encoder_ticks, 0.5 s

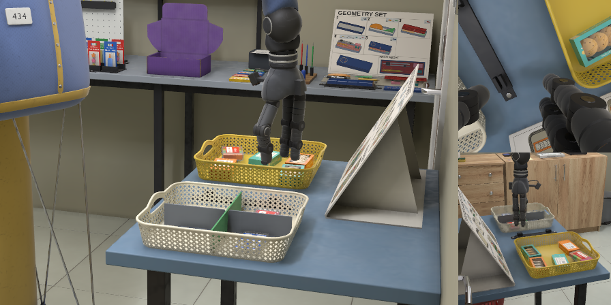R joints 99 11 -100 75 -79 13 68, 875 82 118, 0 10 -100, 5 99 10, 56, tips 0 -61 176, 15 19 190, -15 17 190. Torso joints 672. Base. Camera 1756 -1226 532, -60 76 -26, 78 62 2
3179,2168,906,2901,1149,2197,2824,56,0,-61,176,15,19,190,-15,17,190,672,0,0,2048

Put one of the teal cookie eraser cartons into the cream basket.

3145,2066,969,2885,1096,2105,3444,55,0,-61,176,15,18,190,-15,18,191,673,0,0,2048
